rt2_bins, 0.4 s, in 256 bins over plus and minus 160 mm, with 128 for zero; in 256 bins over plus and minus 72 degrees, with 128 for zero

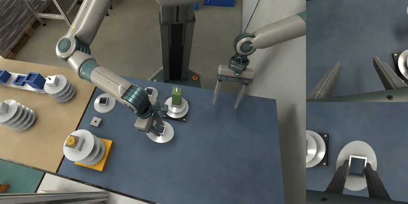R 664 -144 145, 10 24 -97, 93 -37 1, 39. L 572 158 180, 48 -13 -87, -26 -97 0, 80. Camera 909 -105 875, -47 -8 -88, 2 100 -10

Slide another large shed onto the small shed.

0 89 151 189 128 128 131 197 128 128 128 128 128 128 96
